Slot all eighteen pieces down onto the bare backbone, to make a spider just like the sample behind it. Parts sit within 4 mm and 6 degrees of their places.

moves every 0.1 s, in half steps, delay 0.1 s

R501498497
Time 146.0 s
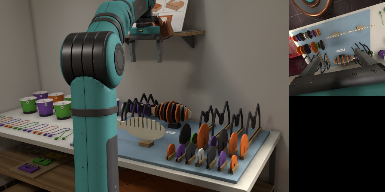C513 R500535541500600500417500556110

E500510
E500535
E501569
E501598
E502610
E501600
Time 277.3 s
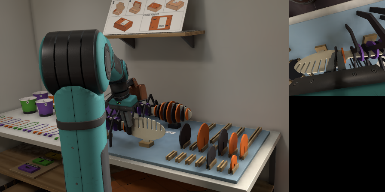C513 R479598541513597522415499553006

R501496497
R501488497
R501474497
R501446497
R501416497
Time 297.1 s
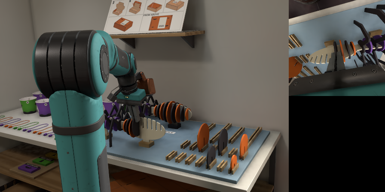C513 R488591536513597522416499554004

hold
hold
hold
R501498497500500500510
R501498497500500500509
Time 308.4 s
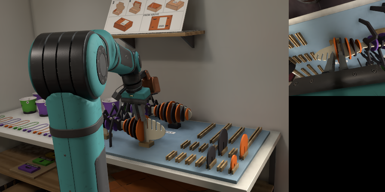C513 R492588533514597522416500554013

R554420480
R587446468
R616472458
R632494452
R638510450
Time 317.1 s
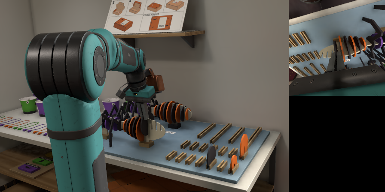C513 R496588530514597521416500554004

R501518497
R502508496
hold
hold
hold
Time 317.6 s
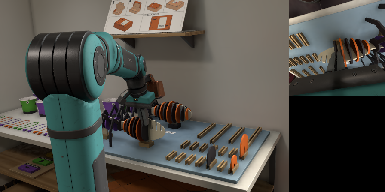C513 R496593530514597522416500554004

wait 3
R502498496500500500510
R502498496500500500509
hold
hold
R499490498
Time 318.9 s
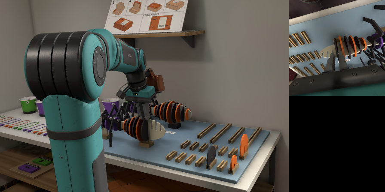C513 R496586530514597522416500554013

R558442478
R590468466
R617490455
R633506447
R639514445
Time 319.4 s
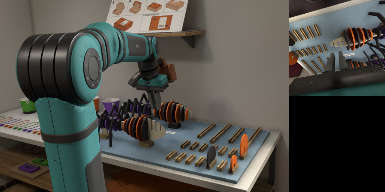C513 R510577524513597522416499554013

R641518444
R641520444
R642520443
R642520443
R642520443
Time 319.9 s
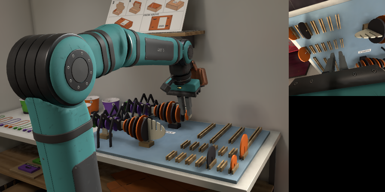C513 R537581512513597522416499554013

R641520444501500497500
R641522444
R637522446
R633522447
R617524455
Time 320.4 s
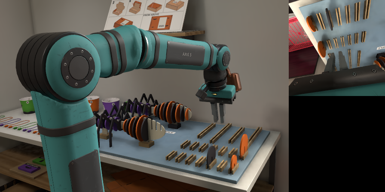C513 R563585500513597522416499554013

R594528463
R563530475
R533532485
R514526493
hold
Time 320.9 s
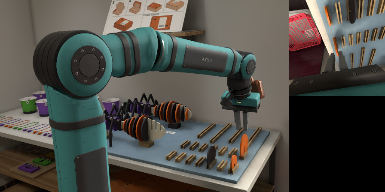C513 R578591494514597522416500554013

hold
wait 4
R497498499
R496498501
hold
hold
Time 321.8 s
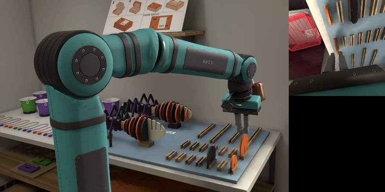C513 R578593494514597522416500554013

hold
hold
R499508498500500500505
R499520498
R499538498
R497548499
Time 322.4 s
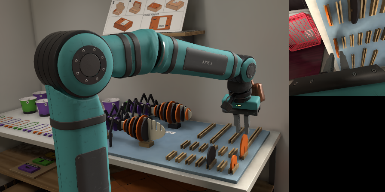C513 R578594494514597522416500554018

R497544499
R497534499
R499518498
R499508498
hold
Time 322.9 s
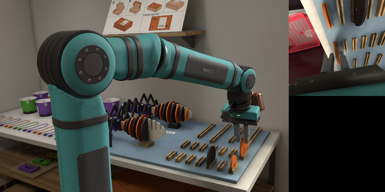C513 R578602494514597522416500554018

hold
hold
R499498498500500500482
hold
hold
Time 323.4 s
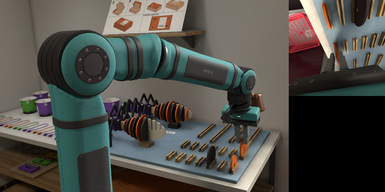C513 R578602494514597522416500554014

hold
R497494499
R497482499
R497464499
R497436499
R494412502
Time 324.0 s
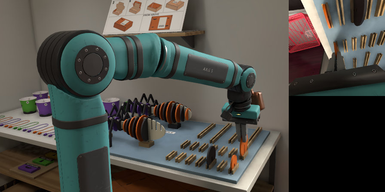C513 R578600494514597522416500554004

R472400509
R447402519
R415416528
R392430537
R375446543
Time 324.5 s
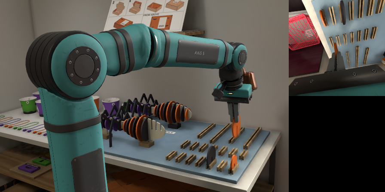C513 R570582497514597522416500554004

R367454546
R364464548
R364466548
R364470548
R364470548
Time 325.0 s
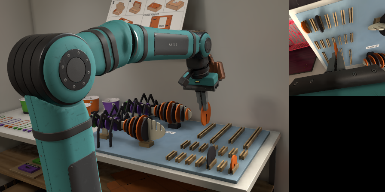C513 R548575507515597522416501554004

R363470547
R363470547
R363470547
R365472547
R373478544
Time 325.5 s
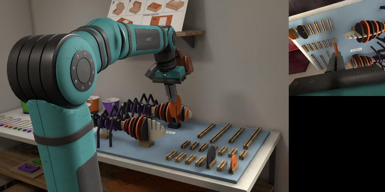C513 R523569518515597522416501554004

R385486541
R409502530
R435514522
R462522511
R482526505
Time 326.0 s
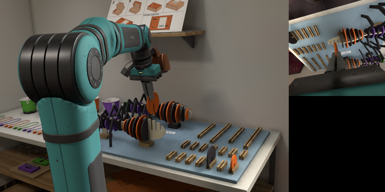C513 R501568527514597522416500554004

R493522500
R499516498
hold
hold
hold
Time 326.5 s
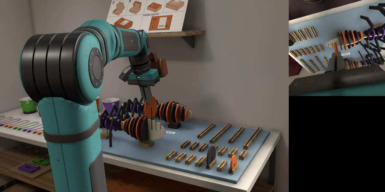C513 R500572528514597522416500554004

R499498498
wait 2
R499506498
R501514497
R501524497
R501532497
R499542498
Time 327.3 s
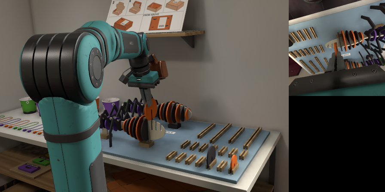C513 R500575528514597522416500554004

R499552498
R499560498
R501564497
R501564497
R501562497
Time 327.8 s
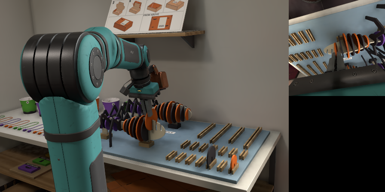C513 R500585528514597522416500554004

R499552498
R499536498
R501520497
R502508496
hold
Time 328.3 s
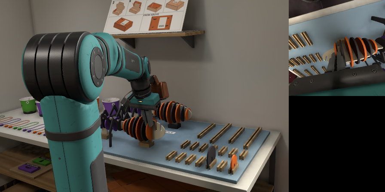C513 R500594528514597522416500554004

hold
hold
hold
R501498497500500500510
R501498497500500500509
hold
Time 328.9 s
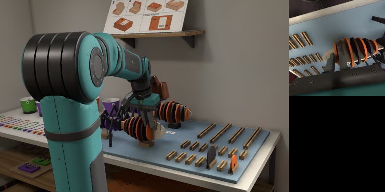C513 R500594527514597522416500554014

hold
R501494497
R501480497
R501462497
R499436498
R502418496
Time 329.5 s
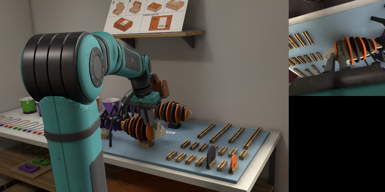C513 R500591527514597522416500554013

R514418486
R530434470
R559462444
R583488422
R599510407
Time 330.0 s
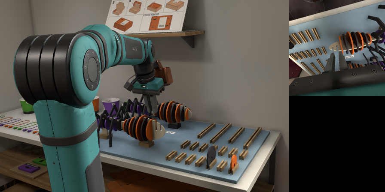C513 R505579522514597522416500554013

R606522400
R608528396
R610530395
R610532395
R609532397
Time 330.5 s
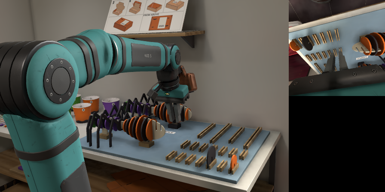C513 R525584502513597522416499554013

R606532400
R600534406
R583536420
R562538439
R539536462
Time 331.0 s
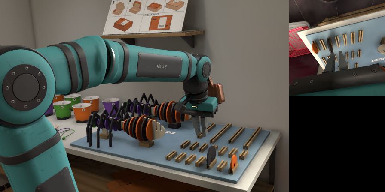C513 R543591483513597522416499554013

R520534479
hold
R502512496
hold
hold
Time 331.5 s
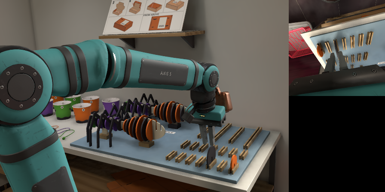C513 R547596480514597522416500554013

hold
R499508498500500500505
R499520498
R499536498
R500546500
R500542500
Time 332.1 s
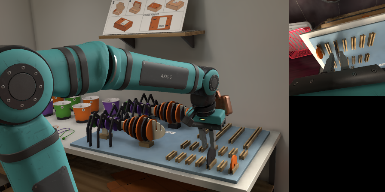C513 R547600480514597522416500554018

R499532498
R499518498
R499508498
hold
hold
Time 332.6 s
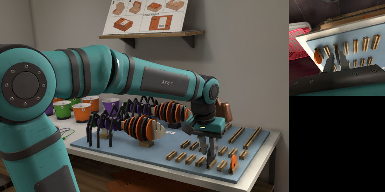C513 R547605480514597522416500554018

hold
R499498498500500500482
hold
hold
hold
R499496498
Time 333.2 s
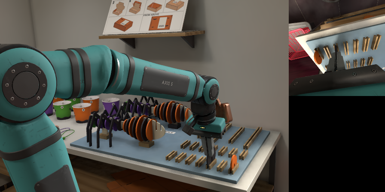C513 R547605480514597522416500554004

R499484498
R499466498
R497438499
R495414503
R478402517
R460402537
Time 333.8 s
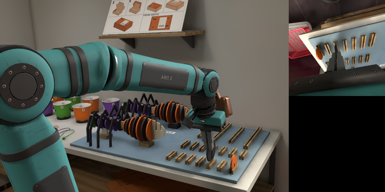C513 R547600480514597522416500554004

R435416558
R418430575
R406446585
R398456593
R395464595
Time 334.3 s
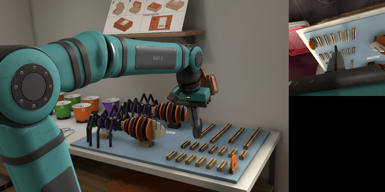C513 R536582491514597521416501554004

R395468598
R395468598
R395470595
R403472589
R412476581
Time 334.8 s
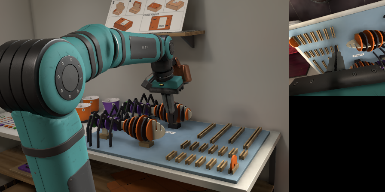C513 R517576511514597521416501554004

R430486564
R449496546
R469508526
R483516511
R494516502
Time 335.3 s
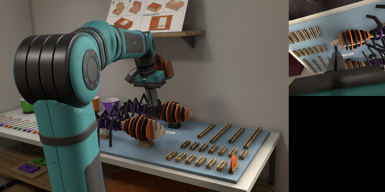C513 R505574524514597522416500554004

R499512498
R501506497
hold
hold
hold
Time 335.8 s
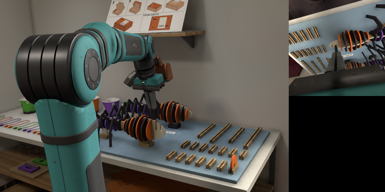C513 R504576525514597522416500554004

hold
hold
R501498497
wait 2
R501506497
R502514499
R502524499
R500532500
R499538498
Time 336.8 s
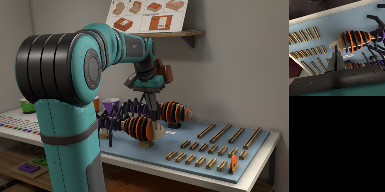C513 R504578525514597522416500554004

R499546498
R499550496
R501550497
R501552497
R499550498
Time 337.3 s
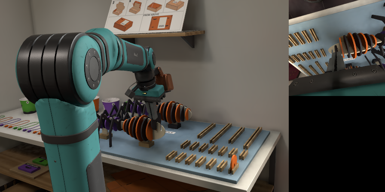C513 R504586525514597522416500554004

R499542498
R499532498
R501518497
R502508496
hold
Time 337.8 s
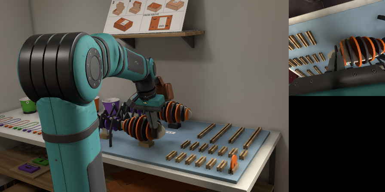C513 R504595525514597522416500554004

R502498496
hold
hold
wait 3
R502498496499500498510
R502498496499500498509
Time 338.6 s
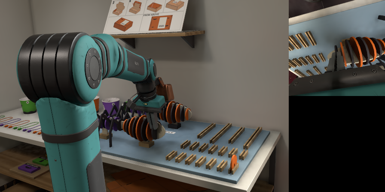C513 R505596525513597522416499554004

hold
hold
R500488500
R500472500
R499448498
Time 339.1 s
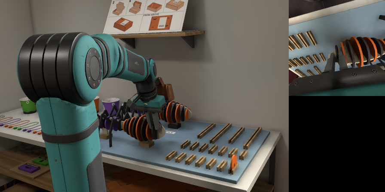C513 R505595524514597522416500554013

R501424497
R508414490
R523422477
R547448456
R575478432
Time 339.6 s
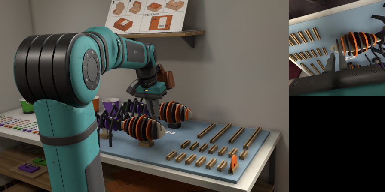C513 R507582523514597522416500554013

R597502415
R609518405
R613526400
R615530398
R615532398
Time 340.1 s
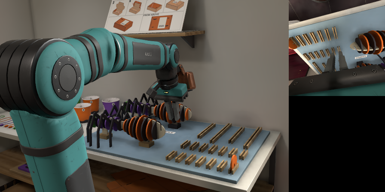C513 R522583508514597522415500553013

R615532398
R615532398
R615532398
R613534400
R611534403
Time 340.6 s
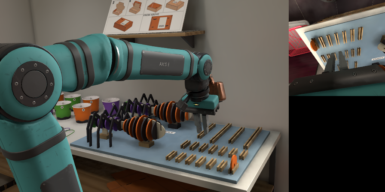C513 R546589486513597522415499553013

R598536412
R580538429
R554540451
R531538472
R514530486
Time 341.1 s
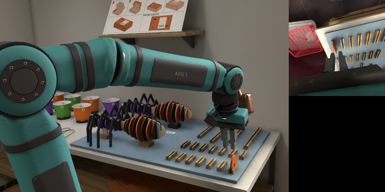C513 R562597471514597522415500553013

R504518495
hold
hold
hold
R499498498
R499500498500500500505
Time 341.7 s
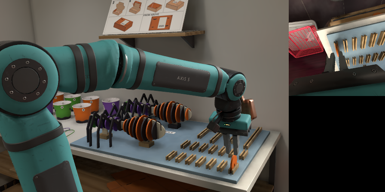C513 R563600470514597522416500554013

R499508498
R499520498
R499534498
R499542498
R499540498
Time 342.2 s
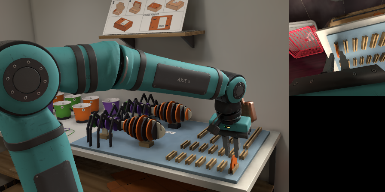C513 R563602470514597522416500554018

R497532499
hold
R497508499
hold
hold
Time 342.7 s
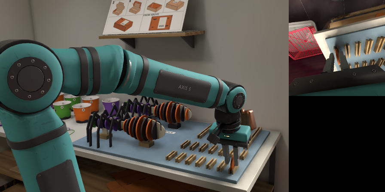C513 R563609470514597522416500554018

hold
R499498498500500500482
hold
hold
hold
R499490498
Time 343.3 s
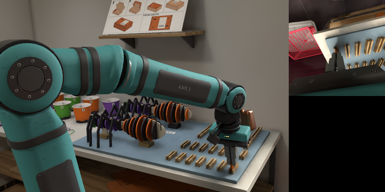C513 R563609470514597522416500554004

R499476498
R500452500
R498426501
R486410512
R466406528
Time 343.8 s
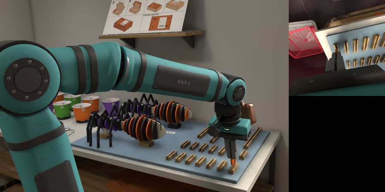C513 R563604470514597522416500554004

R440416547
R419432566
R404446579
R395460588
R391468593
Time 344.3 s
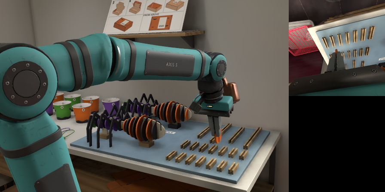C513 R553589479514597521416501554004

R390474594
R388476595
R388476595
R388476595
R390476594
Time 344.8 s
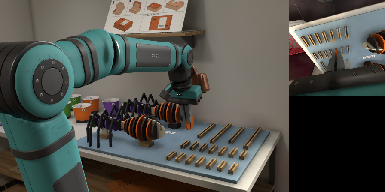C513 R531583500515597521416501554004

R392478590
R400480584
R415486571
R435494554
R457506536
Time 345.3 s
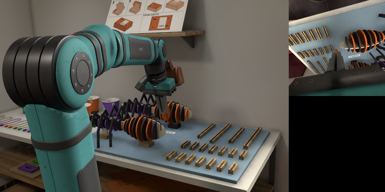C513 R514579517515597521416501554004

R476514518
R488518508
R497516502
R499510498
hold
